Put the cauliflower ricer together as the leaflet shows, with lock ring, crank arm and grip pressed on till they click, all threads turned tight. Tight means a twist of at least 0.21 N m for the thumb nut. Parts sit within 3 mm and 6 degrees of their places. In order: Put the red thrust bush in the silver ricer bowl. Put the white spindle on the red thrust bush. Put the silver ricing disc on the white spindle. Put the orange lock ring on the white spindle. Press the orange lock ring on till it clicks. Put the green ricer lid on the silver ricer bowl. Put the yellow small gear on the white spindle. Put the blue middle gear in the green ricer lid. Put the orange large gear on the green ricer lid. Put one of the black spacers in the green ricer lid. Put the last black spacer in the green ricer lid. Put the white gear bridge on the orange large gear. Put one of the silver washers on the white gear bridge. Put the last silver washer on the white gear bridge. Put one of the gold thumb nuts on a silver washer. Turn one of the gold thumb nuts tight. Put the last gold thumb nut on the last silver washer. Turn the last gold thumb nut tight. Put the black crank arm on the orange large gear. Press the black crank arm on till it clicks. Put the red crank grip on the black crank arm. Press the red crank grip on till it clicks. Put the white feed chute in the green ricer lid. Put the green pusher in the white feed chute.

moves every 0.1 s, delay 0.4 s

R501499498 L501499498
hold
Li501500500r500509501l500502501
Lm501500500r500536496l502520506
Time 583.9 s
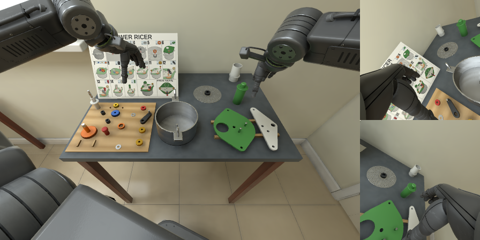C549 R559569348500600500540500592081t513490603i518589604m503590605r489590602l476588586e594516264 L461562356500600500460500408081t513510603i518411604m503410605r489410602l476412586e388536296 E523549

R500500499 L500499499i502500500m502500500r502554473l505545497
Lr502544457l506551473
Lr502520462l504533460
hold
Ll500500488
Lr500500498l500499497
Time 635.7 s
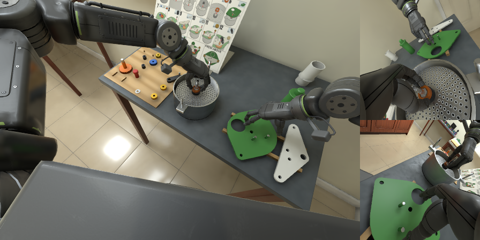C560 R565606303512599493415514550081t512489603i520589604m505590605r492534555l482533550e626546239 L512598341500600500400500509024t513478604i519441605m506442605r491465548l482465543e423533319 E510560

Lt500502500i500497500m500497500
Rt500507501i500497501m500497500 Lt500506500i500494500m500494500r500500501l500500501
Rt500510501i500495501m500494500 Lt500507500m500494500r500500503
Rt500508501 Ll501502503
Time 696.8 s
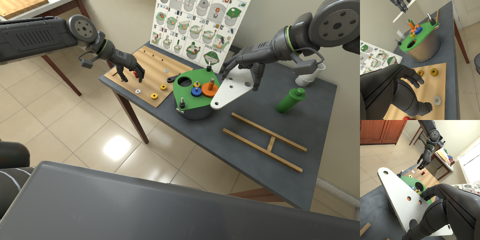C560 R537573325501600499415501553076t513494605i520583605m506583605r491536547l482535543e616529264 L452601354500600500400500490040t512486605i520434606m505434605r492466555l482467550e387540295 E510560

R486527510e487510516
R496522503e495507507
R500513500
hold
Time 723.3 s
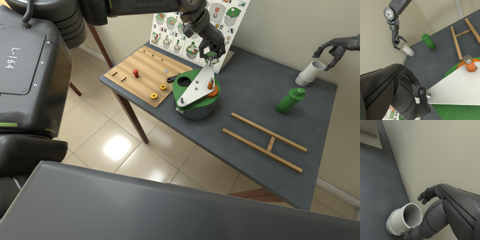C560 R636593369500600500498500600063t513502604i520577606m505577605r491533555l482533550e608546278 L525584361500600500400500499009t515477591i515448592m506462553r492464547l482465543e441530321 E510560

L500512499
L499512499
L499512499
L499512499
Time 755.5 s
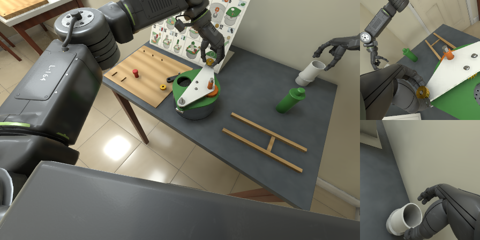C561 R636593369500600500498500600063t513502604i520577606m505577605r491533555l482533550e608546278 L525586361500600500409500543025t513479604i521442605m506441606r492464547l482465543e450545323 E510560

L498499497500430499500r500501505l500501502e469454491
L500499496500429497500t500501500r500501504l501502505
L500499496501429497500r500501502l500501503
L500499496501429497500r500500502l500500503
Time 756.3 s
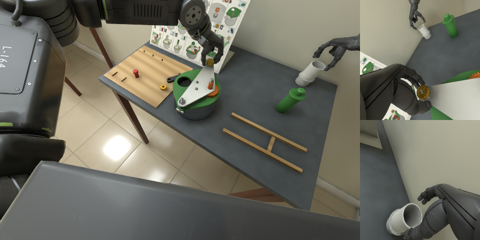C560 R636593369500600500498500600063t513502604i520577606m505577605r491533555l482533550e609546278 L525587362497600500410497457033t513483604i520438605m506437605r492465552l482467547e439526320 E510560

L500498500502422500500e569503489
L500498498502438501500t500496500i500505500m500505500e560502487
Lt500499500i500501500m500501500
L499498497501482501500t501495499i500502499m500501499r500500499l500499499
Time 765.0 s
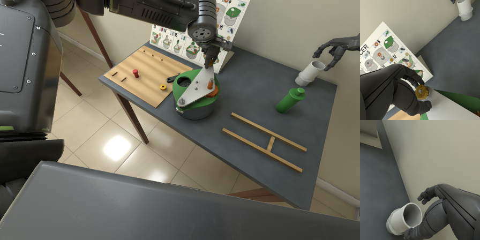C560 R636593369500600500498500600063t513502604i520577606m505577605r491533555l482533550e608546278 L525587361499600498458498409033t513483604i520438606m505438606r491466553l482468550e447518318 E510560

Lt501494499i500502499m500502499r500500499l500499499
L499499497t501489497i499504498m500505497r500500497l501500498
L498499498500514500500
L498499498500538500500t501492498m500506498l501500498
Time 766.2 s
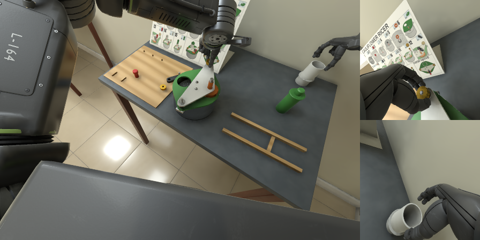C560 R636593369500600500497500600063t513502604i520577606m505577605r491533555l482533550e608546278 L525587362499600499481499402022t514479604i520444605m505444605r492466551l483467546e451519318 E510560

L497499500500573497500
L497499500499575497500e538542508
L497499499498567496500
L498499498498546496500
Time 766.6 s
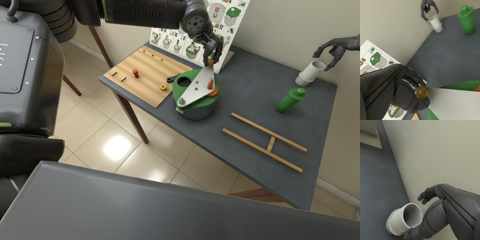C561 R636594369500600500498500600063t513502604i520577606m505577605r491533555l482533550e608546277 L525587361497600499415497447022t513477604i520443606m505442605r492466549l482466544e438529320 E510560

hold
hold
hold
hold
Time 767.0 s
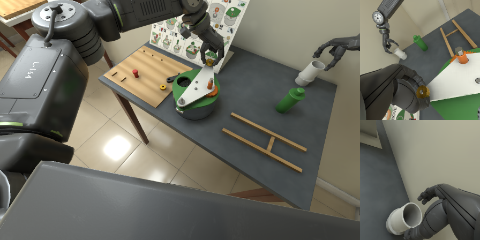C560 R636593369500600500498500600063t513502604i520577606m505577605r491533555l482533550e608546278 L525587362497600501401497513021t513477604i520443605m505443605r492465548l482466544e444543323 E510560

hold
L498498498t499495499i499504499m500504499
Lt500499500i500501500m500501500
Lt500501500i500499500m500499500
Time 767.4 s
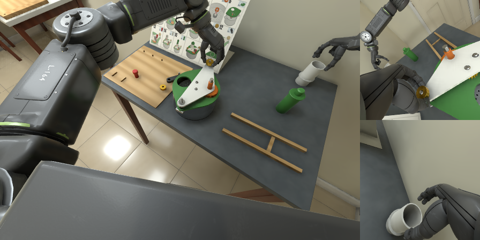C561 R636593369500600500498500600063t513502604i520577606m505577605r491533555l482533550e608546277 L525587361500600500409500542021t513477604i520443605m505443605r492465548l482466544e450545323 E510560

Lt500501500i500498500m500498500
Lt500502500i500498500
L498499499500496500500t500503500i500497500m500498500
L499500499500477501500m500498500
L499500499501454501500e463482498
L499500499501437500500t500502500i500499500r500501502l500501502
L499499497501430498500r500501505l500501504
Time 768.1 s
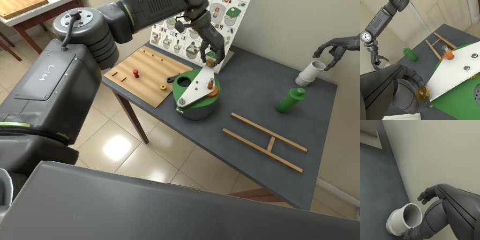C561 R636593369500600500498500600063t513502604i520577606m505577605r491533555l482533550e608546277 L525587361500600500409500542026t512479604i520441605m505440606r492465548l482466544e450545323 E510560

L500498496500429497500e490441487
L500498496500430497500
L500499497500429497500m500499500r500500502l500500501
L499499498501427498500r500500502l500500501e536466489
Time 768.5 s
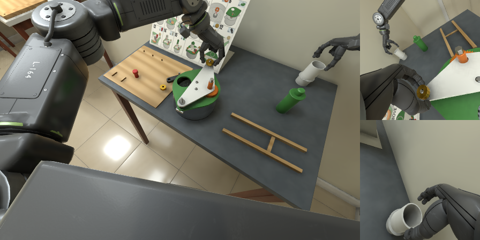C561 R636593369500600500497500600063t513502604i520577606m505577605r491533555l482533550e608546277 L525587362497600501400497504030t512482604i520439605m505439606r492466548l482467544e441540323 E510560

L499498500502424498500l500500501e541490496
L500497501502423499500t500499501i500501500m500502500r500500502l501500502
L500497501502422499500t500496501i500505500m500506500e561504495
L501498500502423500500t500495500e568505490
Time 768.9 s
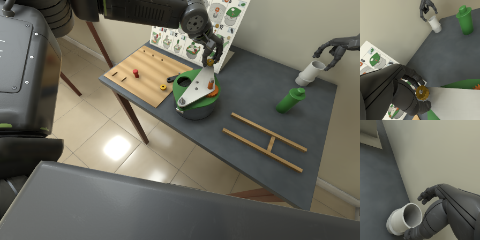C560 R636593369500600500497500600063t513502604i520577606m505577605r491533555l482533550e608546278 L525587361498600499426498433032t512483604i520438605m505438606r492467553l482467548e441521319 E510560

L500499498502439501500t500494500i500505500m500506500
L500498497501462501500t501495499i499501500m500501499e539505492
L499499497t502491498i499502499m500502498r500499498l500500499
Lt503488496i499504498m500505497r500500497l500500498
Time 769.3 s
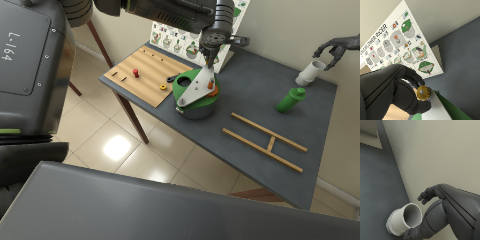C560 R636593369500600500498500600063t513502604i520577606m505577605r491533555l482533550e608546278 L525587362500600498499498400029t512482605i520440605m505440606r492467555l482467550e455518317 E510560

L498499498500514500500m500506498
L498499498500538500500t502488497i500506499m500507498r500500498l501500498
L498499498500559500500r500500498l501500498e446501512
L498499498500570499500t500489497r500500498
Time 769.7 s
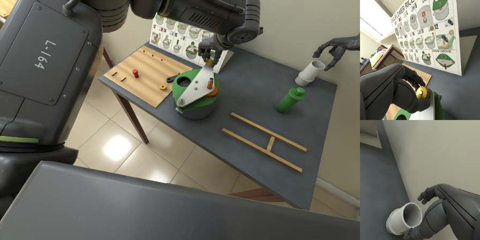C560 R636593369500600500498500600063t513502604i520577606m505577605r491533555l482533550e608546278 L525587362500600500549500413023t511479605i520443605m505443605r492466555l483467550e468519314 E510560

L498499498500575499500t499489497m500505498r500500498l500500498e437513512
L498499498500577499500
L498499498500576499500r500500498l500500498
L498499498501573499500
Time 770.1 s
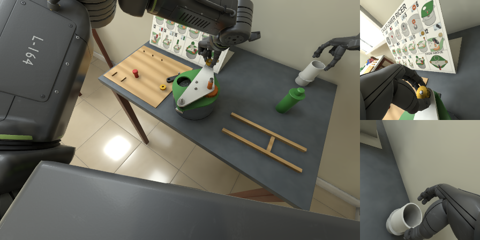C560 R636593369500600500497500600063t513502604i520577606m505577605r491533555l482533550e608546278 L525587362499600500521500402021t513478604i520444605m505444605r492466552l483467547e461517316 E510560

L498498499501572498500
L497499500501572498500t500490498m500508498r499499498l500499499
L497499500500573497500
L497499500499575497500e537540507
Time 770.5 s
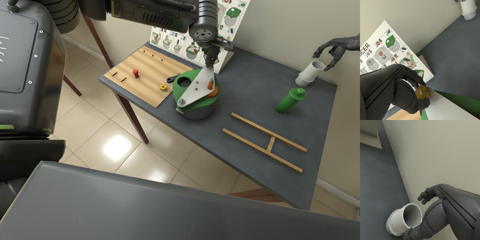C561 R636594369500600500498500600063t513502604i520577606m505577605r491533555l482533550e608546278 L525587361498600498442498418021t512477604i521443605m505443605r492467550l483467545e442522319 E510560

L498499498498566497500
L498499498498546497500
hold
hold
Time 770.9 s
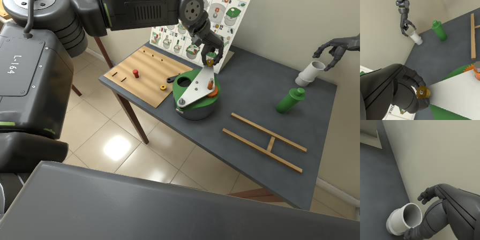C561 R636594369500600500498500600063t513502604i520577606m505577605r491533555l482533550e609546277 L525587361497600501404497473021t512477604i521443605m505443605r492466548l482467544e438538322 E510560

hold
hold
hold
L498499498
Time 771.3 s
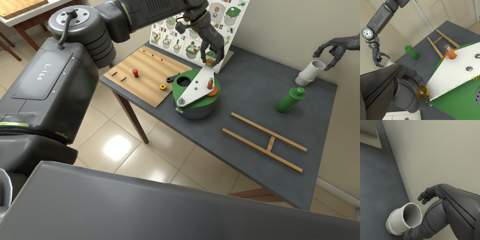C561 R636593369500600500498500600063t513502604i520577606m505577605r491533555l482533550e608546277 L524587362500600500408499539021t513477604i521443605m505443605r491466548l482466543e449544323 E510560

Lt499495499i499504499m500504499
L498498498t500499500i500501500m500501500
Lt500501500i500499500m500499500
Lt500501500i500498500m500499500
Lt500502500i500498500m500498500
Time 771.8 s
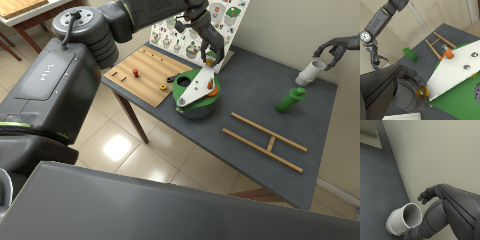C561 R636593369500600500498500600063t513502604i520577606m505577605r491533555l482533550e608546277 L524587361500600500409500542021t512477604i521443605m505443605r491466548l482466543e450544323 E510560

Lt500503500i500497500m500498500
L499499499500489500500t500505500i500497500m500496499r500500502l500500501
L499500499500467500500m500497499r500499504l500501504
L499500499500446500500t501503500i499499500m500499500r500501505e459478497
L499499498500433499500r500500502
L499499496500429498500m500501500r500500502
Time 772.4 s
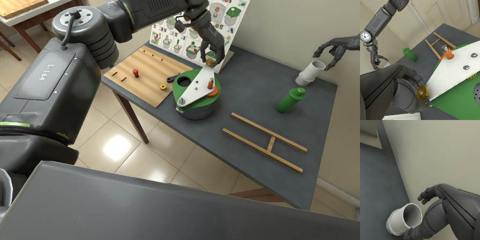C561 R636593369500600500498500600063t513502604i520577606m505577605r491533555l482533550e608546278 L524587361500600500409500542027t512479605i521440606m505439606r491466548l482466543e450544323 E510560

L500499496501429497500r500500502l500500501
L501499496501430497500e520438484
L501499497500428498500r500500502l500500501e535449484
L500498499501426498500l501500501e540476492
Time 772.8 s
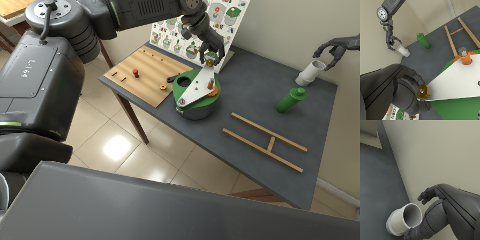C561 R636593369500600500497500600063t513502604i520577606m505577605r491533555l482533550e609546277 L525587362497600500400497496033t512483605i520438606m505437606r492466552l482467547e440538323 E510560

L499498501502423499500l501500501
L499497502503422499500t500496500i500505500m500503500r500500501l500500502
L500498501502421500500t500495500i500506500m500505500l500500501e564505493
L500498499502427500500t500495500i500506500m500505500e566506489
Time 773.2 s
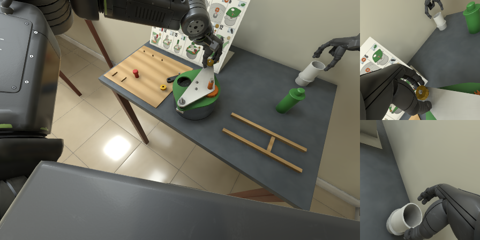C560 R636593369500600500497500600063t513502604i520577606m505577605r491533555l482533550e608546278 L525588361498600499432498427033t513484605i520438606m505438605r492466554l482467548e442520318 E510560

L501498497501447501500t500501500i500504500m500505500
L500499496501470501500t501496499i500502499m500501499
L499499497t501492498i500503499m500502499r500500498l500500499
L498500497500501500500t501488497i499506498m500504498l501500498
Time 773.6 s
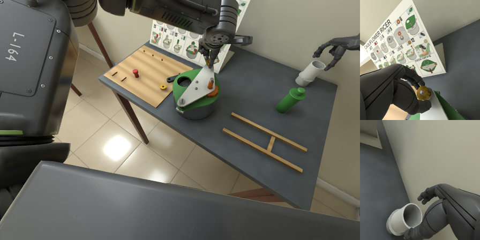C560 R636593369500600500498500600063t513502604i520577606m505577605r491533555l482533550e608546278 L525587362500600499508499400028t513481605i520442606m505440605r492466556l482467550e458518317 E510560

L498499498500524500500m500505498r500500497
L498499498500548500500t500491498l501499498
L497499498499565500500t500491498r500500498l501500498e439506515
L497499498500574500500r500500498l500500498
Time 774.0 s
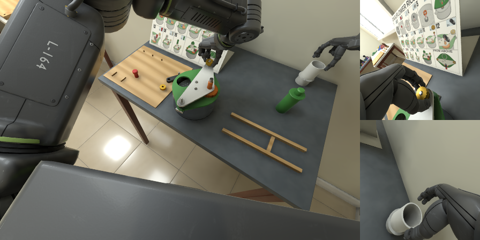C561 R636593369500600500498500600063t513502604i520577606m505577605r491533555l482533550e608546278 L525587362500600500551500414023t513479604i520444605m505442605r492466555l482467550e469519314 E510560

L497499498500577499500r500500498l500500498
L497499498500578499500t499491498m500504499r500500498l500500498
L497499498501576499500
L497499499501574498500t498492498i499507498r500500498l500499498
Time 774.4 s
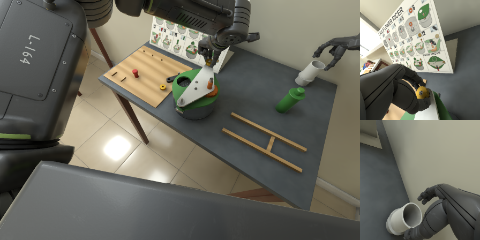C560 R636593369500600500497500600063t513502604i520577606m505577605r491533555l482533550e608546278 L525587362500600499514500401022t513478604i520444605m505443605r492466552l483467547e459518316 E510560

L497499500501573498500
L497499501501573497500
L496499501500575497500m500506498r500499499l500499499e525547508
L497499500499575497500e548534506
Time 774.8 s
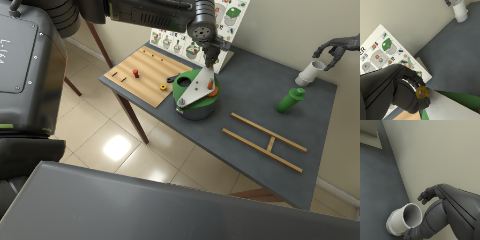C561 R636594369500600500498500600063t513502604i520577606m505577605r491533555l482533550e608546277 L525587361498600498436497423022t513477604i520443605m505442605r492466550l482467545e441525320 E510560

L497499499498559496500
L498499499498537496500
Lr500499499
hold
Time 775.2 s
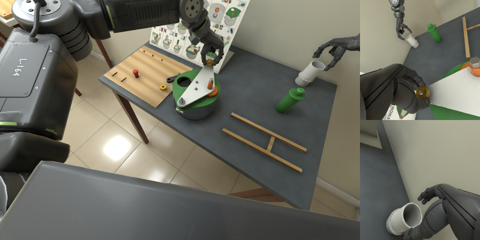C560 R636593369500600500498500600063t513502604i520577606m505577605r491533555l482533550e608546278 L525587361497600501400497491022t513477604i520443605m505442605r492466549l482466543e439540323 E510560

hold
hold
hold
L498498499t498493499i499506499m500505499
